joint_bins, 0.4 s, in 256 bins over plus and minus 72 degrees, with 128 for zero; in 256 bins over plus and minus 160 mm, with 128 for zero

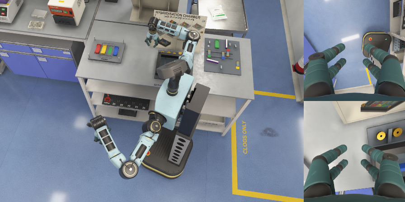R joints 61 90 -56 97 -90 96 2, 403 -499 111, 0 0 -100, -100 -9 0, 29, tips 19 -22 131, 19 23 131, -19 22 131, -19 -23 131. L joints 117 94 -100 127 -81 105 -56, 336 367 163, 0 0 -100, 0 -100 0, 38, tips 19 27 131, 19 -27 131, -19 -27 131, -19 27 131. Torso joints 663. Base. Camera -138 768 1660, 18 -45 -88, -91 -42 3

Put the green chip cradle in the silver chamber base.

128 130 128 129 129 127 127 66 128 128 128 128 128 128 128 128 128 128 128 128 129 129 129 130 129 129 129 84 128 128 128 128 128 128 128 128 128 128 128 128 128 117 124 122
